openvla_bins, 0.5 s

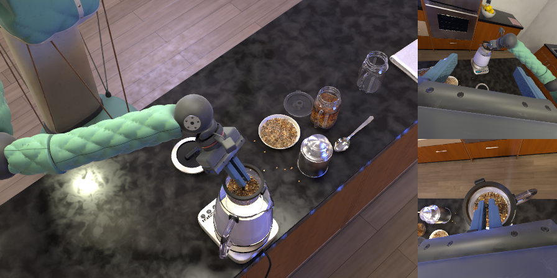R 80 96 1332, 55 73 41, -60 69 -42, 7. L 19 -442 1342, 21 96 -18, -96 17 -24, 110. Camera 1470, -2 -54 -84

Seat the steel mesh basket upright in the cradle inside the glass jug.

130 151 158 127 129 128 0 128 128 128 128 128 128 255
